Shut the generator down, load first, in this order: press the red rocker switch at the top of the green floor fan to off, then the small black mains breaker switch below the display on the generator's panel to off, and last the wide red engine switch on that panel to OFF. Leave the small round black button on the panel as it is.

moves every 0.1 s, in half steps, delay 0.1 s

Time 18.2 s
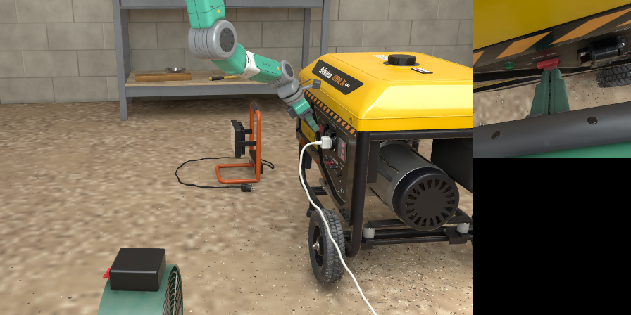C519 R568621674556581514512509401000e485539603

R462468495500500502540
R447452495500500500540
R434440494500500500540
R428432492498500499540
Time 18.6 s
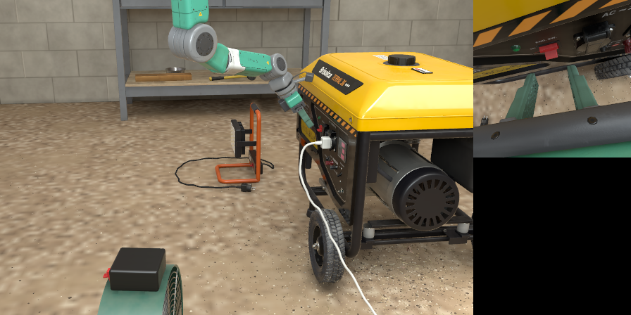C519 R560614673556582515513509401050e472541604

R425428490498500499540e388482512
R427430488500500498530e400478505
R433436488500502500500e413476500
R440442491
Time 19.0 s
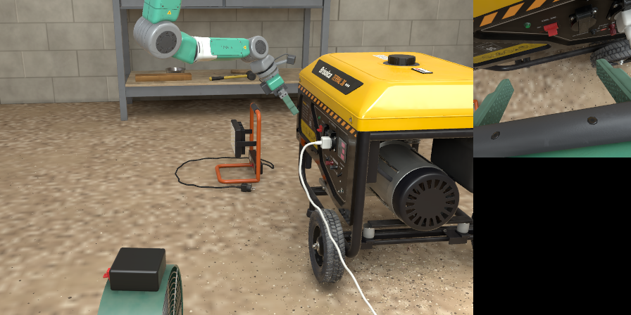C519 R545599671556582515513509401110e449537607

R455458495
R472472495
R487486497
hold
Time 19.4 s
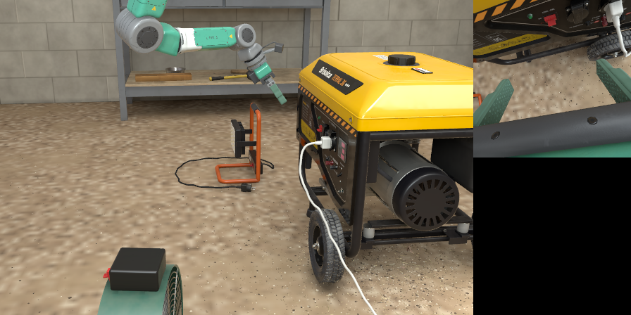C519 R536591669556582514512509401110e437533607

hold
hold
hold
hold
